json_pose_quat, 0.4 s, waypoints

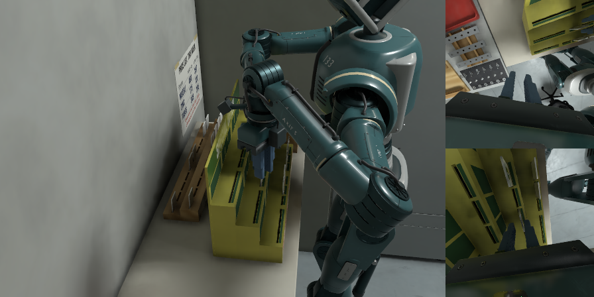R 279 145 182, 0 0 -100, -100 -6 0, 20. L 222 383 350, 0 0 -100, -43 -90 0, 20. Base. Camera 68 1135 922, 25 -79 -56, -96 -27 -6
{"right": {"position": [0.279, 0.145, 0.182], "rotation": [0.002, -0.729, 0.685, -0.001], "gripper": 0.020}, "left": {"position": [0.222, 0.383, 0.350], "rotation": [0.000, -0.975, 0.221, 0.000], "gripper": 0.020}, "base": [0.000, 0.000, 0.000]}

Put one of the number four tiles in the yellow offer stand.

{"right": {"position": [0.305, 0.117, 0.261], "rotation": [0.001, -0.528, 0.849, 0.002]}, "left": {"position": [0.221, 0.383, 0.350]}}
